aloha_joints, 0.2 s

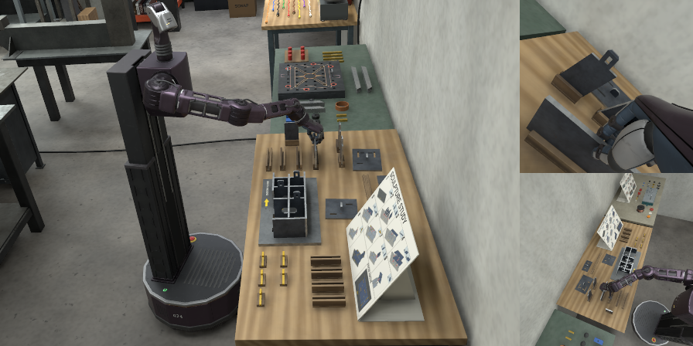R joints 72 -7 -95 48 46 -54 60, 612 132 96, 0 0 -100, 98 19 0, 0, tips 13 31 104, 21 43 106, 5 44 104, -8 34 52, -17 32 47. Torso joints 774. Base. Camera 935 -1778 1246, -24 79 -56, 97 24 -7
[1.263, -0.125, -1.655, 0.837, 0.798, -0.939, 1.055, 0.00, 0.013, 0.031, 0.104, 0.021, 0.043, 0.106, 0.005, 0.044, 0.104, -0.008, 0.034, 0.052, -0.017, 0.032, 0.047, 0.774, 0.000, 0.000, 0.000]

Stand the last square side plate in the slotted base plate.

[1.263, -0.125, -1.656, 0.838, 0.798, -0.940, 1.054, 0.01, 0.020, 0.074, 0.073, 0.013, 0.019, 0.092, 0.004, 0.026, 0.092, -0.008, 0.034, 0.052, -0.017, 0.032, 0.046, 0.774, 0.000, 0.000, 0.000]
